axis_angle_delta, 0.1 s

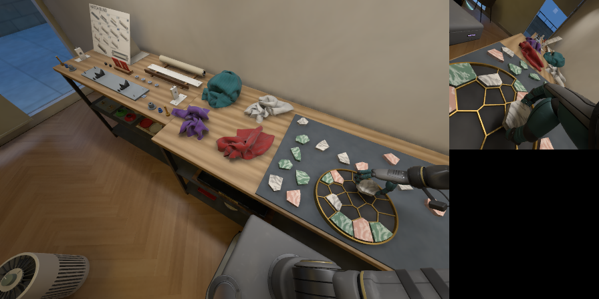R 451 -124 85, -8 -1 -100, 21 98 -2, 53, tips 13 6 104, 17 70 106, 4 73 105. Base. Camera 1 195 635, 49 29 -82, 51 -86 0

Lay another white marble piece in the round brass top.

position: -4.3 -2.9 -0.5; rotation: 0.04 0.13 0.99 17.3; gripper: 3.8; thumb: 0.0 1.0 0.0; index: 0.0 -0.7 0.0; middle: 0.0 -0.4 -0.1
base: 0.0 0.0 0.0
